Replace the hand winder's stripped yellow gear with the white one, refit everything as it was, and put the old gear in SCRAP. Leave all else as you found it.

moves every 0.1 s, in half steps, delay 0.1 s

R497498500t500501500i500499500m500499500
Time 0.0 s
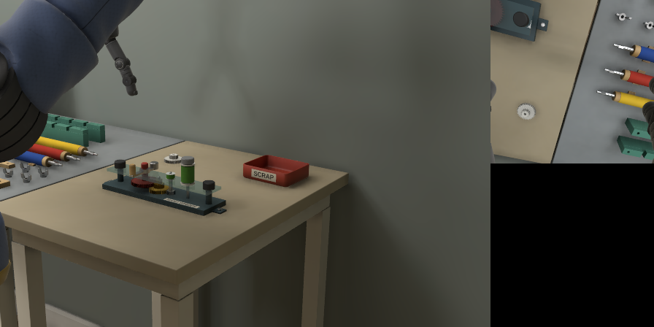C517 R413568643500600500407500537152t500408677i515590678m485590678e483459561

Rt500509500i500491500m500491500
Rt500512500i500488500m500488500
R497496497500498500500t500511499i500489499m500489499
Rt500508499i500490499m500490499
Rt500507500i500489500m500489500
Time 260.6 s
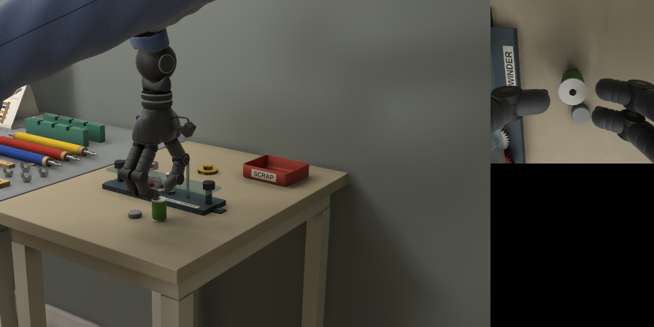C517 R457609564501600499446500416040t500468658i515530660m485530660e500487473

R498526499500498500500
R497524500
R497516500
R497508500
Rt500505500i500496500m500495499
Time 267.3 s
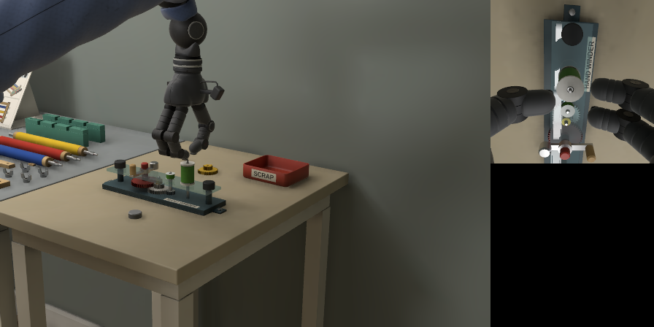C517 R468594588499600496446496416032t500472658i515526660m485527660e493477488

R431524443503500500500e515514468
R423548436503500500500e521526473
R427560437503500500500e522534484
R438568449e521538497
R452568461502500501500e520540504
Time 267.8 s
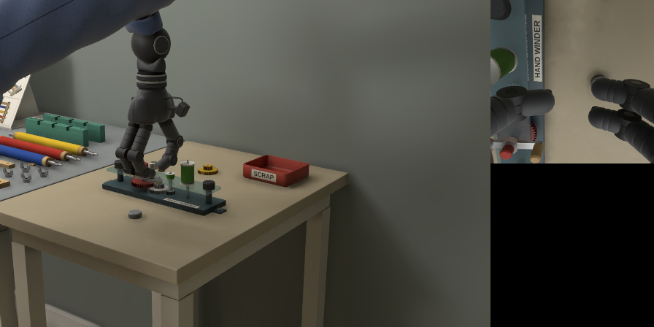C517 R450605573501600499446500416032t500472658i515527660m485527660e497483484

R468556475
R486534488
R495516496
R496502499500500500500
hold
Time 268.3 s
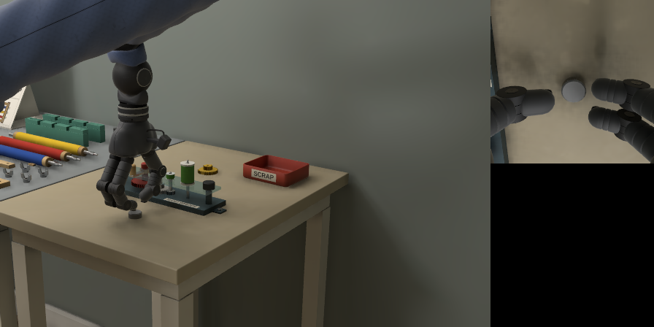C517 R445616568500600500446500416032t500472658i515527660m485527660e499488486

R497496500
hold
R497504500
R496510502
R497518500
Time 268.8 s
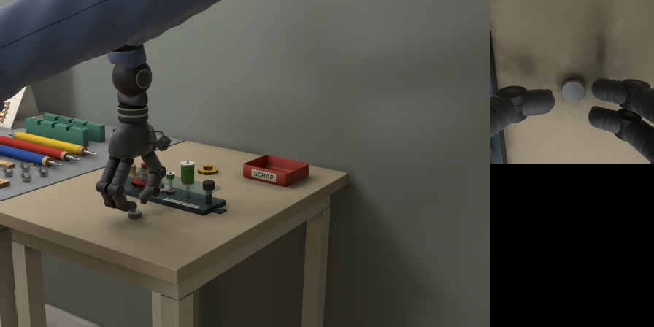C517 R445617568500600499446500416032t500472658i515527660m485527660e500489486

R497522500500498500500
R497522500
R497516500
R497508500
Rt500506500i500496500m500496500
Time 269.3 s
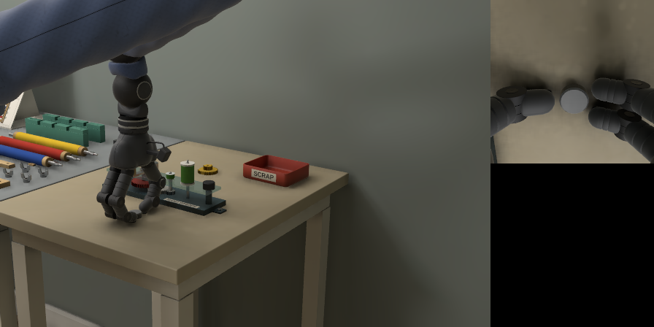C517 R445622568500600499446500416032t500472658i515527660m485527660e501492488

Ri500495500m500490500
Ri500495500m500495500
R498500499500502500500t500503500i500495500m500495500
Ri500495500m500497500
Rt500497500i500500501m500499500
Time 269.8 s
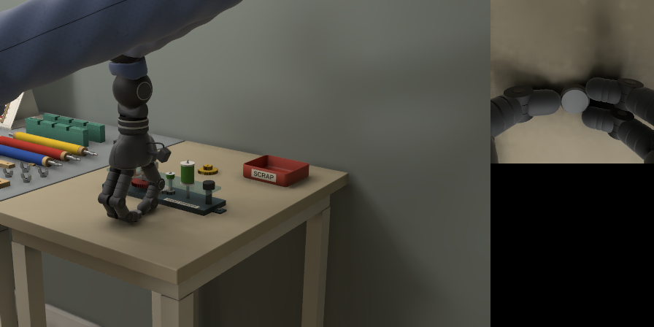C517 R445622568500600500446500416019t500478658i515520660m485519660e501492488

Rt500499499i500500499
Rt500501499i500499499m500498499
Rt500504498i500498499
R497496500t500503499
R497486500t500504499i500496499m500497499e495488493
R500468503m500496499e492480488
R509444511e491472479
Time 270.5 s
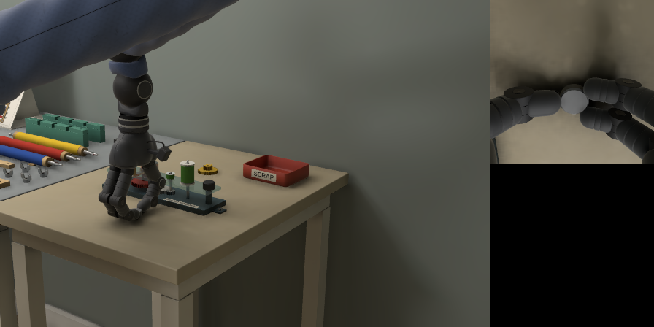C517 R445619569500600499446500416018t500478657i515519659m485518659e500490487

R521422521t500504499
R541412538i500496499
R556412551
R567422560m500496499e482468500
R570434563e481472513
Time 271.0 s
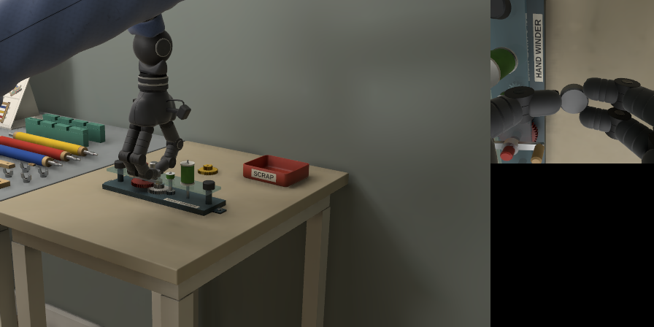C517 R458598579500600499446499416017t500479658i515519660m485518660e496480483

R564454558e487484521
R552478547e494496522
R532502528
R515514513
R503516503
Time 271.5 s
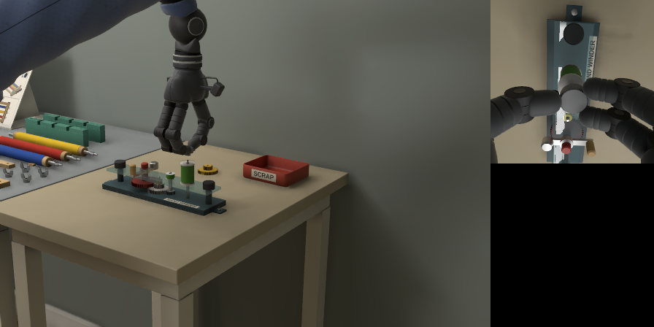C517 R470594590500600499446499416017t500479658i515519660m485518660e494478488

R497510500
R496504499
hold
hold
hold
R497502500502500501500
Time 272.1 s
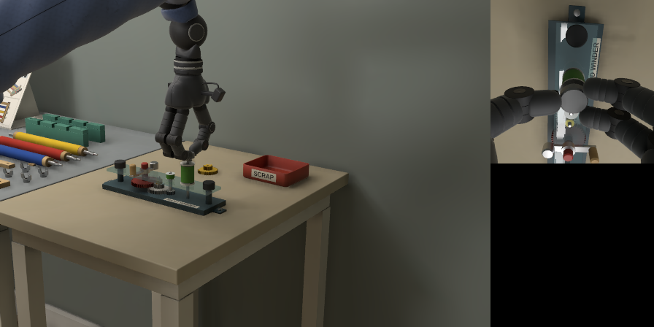C517 R470596590500600499446499416017t500479658i515519660m485518660e494479488

R497506500502500504500
R497510500502500504500
R497510500m500495498
hold
hold
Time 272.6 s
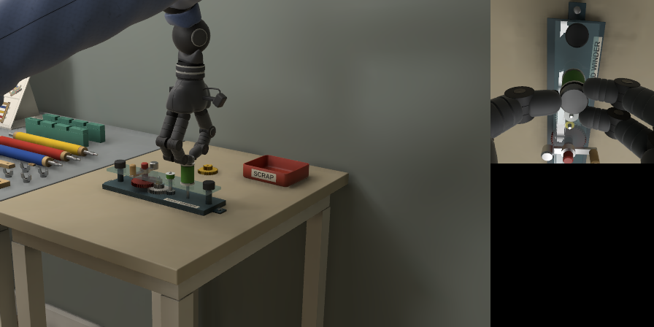C517 R470598590498600500446499416017t500479658i515519660m485517660e496482487

hold
Rt500502499i500498499m500498499
Rt500500499i500499500m500500501
Rt500498500i500502500m500502500
Rt500497500i500503500m500503500
R497486500t500496500i500504500m500504499
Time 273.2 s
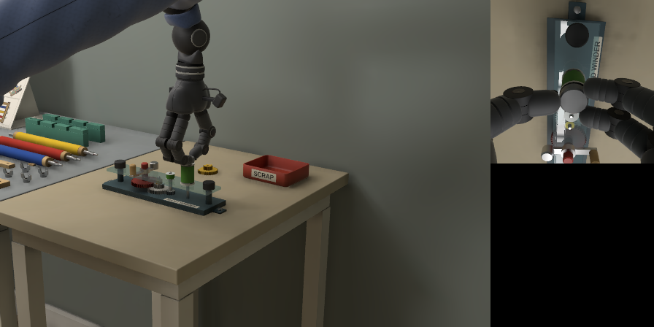C517 R470598590498600500446499416020t500477658i515520660m485519661e496482487

R494476498t500496500i500505500m500507500
R486474485500500497500t500498501m500505500
R481482473498500496500i500502500m500503500
R483496474498500496500
R488512484
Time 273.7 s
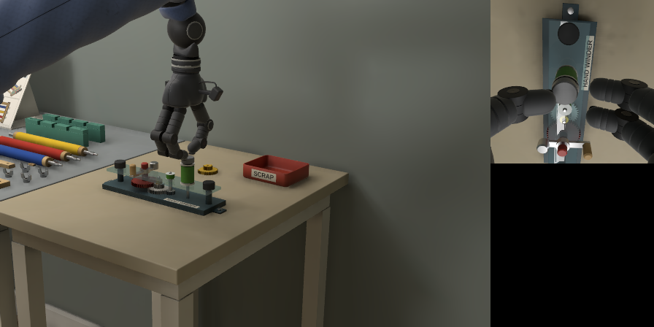C517 R468594586500600500446500416029t500473659i515525660m485525660e495479484

R492526491498500499500e505510504
R497528497
R495534496
R497540495
R495538493t500499506
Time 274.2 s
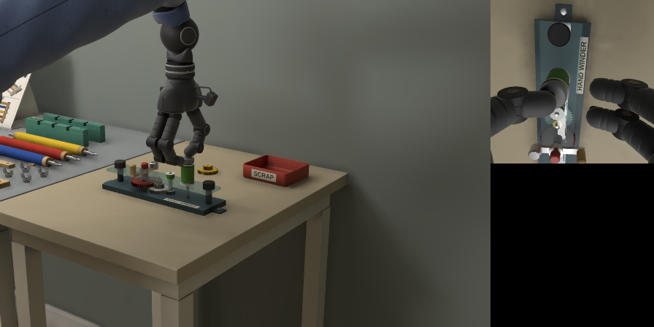C517 R467597585502600502445502416028t500474653i515525660m485525660e496481485

hold
Rt500499509
Rt500498510
Rt500498511
R494524489t500497512
R494514489t500496513
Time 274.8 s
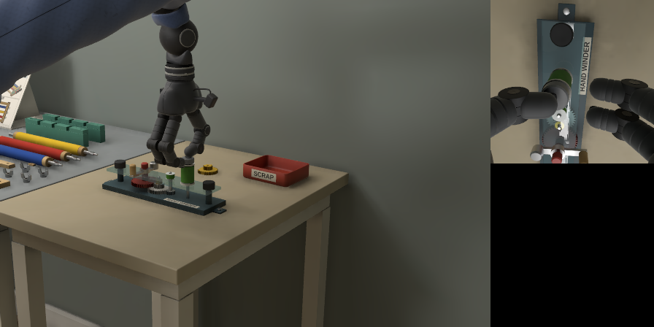C517 R467598586502600503445504416027t500475653i515525660m485525660e496481484

R494496492t500496512
R495482493t500496511
R495478496t500495508
R497478497t500496504e494488500
R496484499t500499499
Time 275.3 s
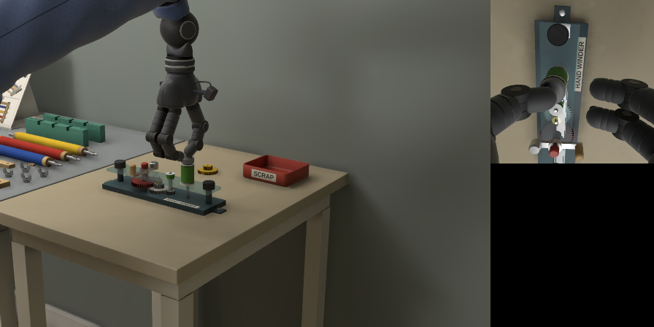C517 R467593585501600500446501416031t500471667i515525660m485525660e495478483

Rt500502494
Rt500503493
Rt500502494
R497496500
R497490500
